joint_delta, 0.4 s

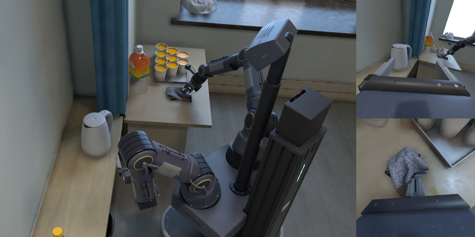R joints 34 60 14 69 -19 21 146, 648 -390 23, 48 12 -87, 25 -97 0, 3. L joints 71 25 0 145 81 78 -6, 321 267 240, 88 -48 -7, -48 -88 4, 110. Torso joints 170. Camera -473 954 1403, 48 -56 -67, -71 -70 9

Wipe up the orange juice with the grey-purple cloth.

R488427543499487605488497 L500502500500500500498500
